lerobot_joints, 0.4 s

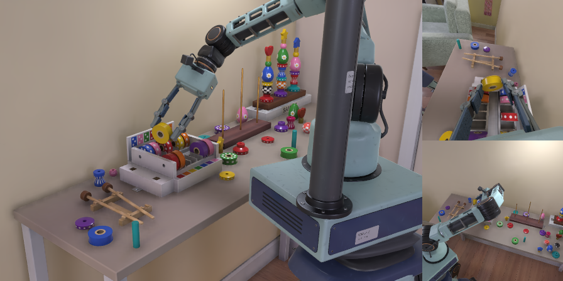R joints 42 61 61 95 -10 54 57, 514 158 157, -16 66 -74, 77 55 33, 51. Torso joints 378. Base. Camera -613 630 591, 82 -44 -36, -47 -88 1
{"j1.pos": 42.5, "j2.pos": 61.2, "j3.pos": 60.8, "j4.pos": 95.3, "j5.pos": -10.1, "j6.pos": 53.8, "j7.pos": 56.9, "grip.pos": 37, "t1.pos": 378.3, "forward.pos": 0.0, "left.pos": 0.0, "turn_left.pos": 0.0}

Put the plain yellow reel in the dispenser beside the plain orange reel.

{"j1.pos": 42.1, "j2.pos": 61.4, "j3.pos": 56.3, "j4.pos": 90.0, "j5.pos": -6.4, "j6.pos": 62.5, "j7.pos": 66.7, "grip.pos": 34, "t1.pos": 378.8, "forward.pos": -0.2, "left.pos": -0.3, "turn_left.pos": 0.0}
